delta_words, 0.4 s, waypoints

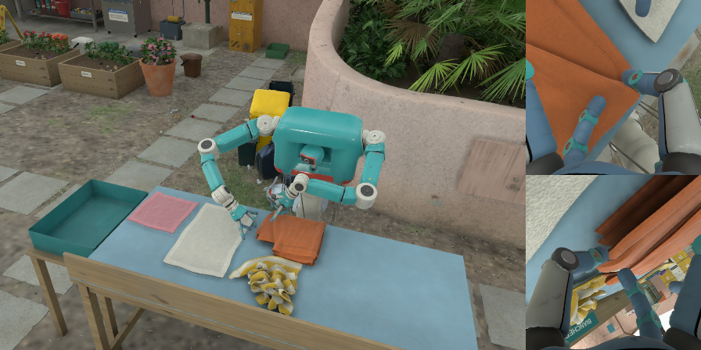R 13 1236 1465, 69 70 -20, 67 -72 -21, 17, tips 0 -15 124, 96 0 109, 0 15 123, -96 0 108. L 126 1199 1551, -46 87 15, -83 -49 26, 26, tips 0 20 123, 96 0 108, 0 -20 123, -95 0 110. Base. Camera 2095, 3 54 84, 100 -5 0

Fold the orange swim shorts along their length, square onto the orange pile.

R right 17 down 25 near 6 close 1t500500500i500500500m500500500r500500499 L near 1 tipaway 0 open 1t500500500i501500500m500500500r498500499 B500500500
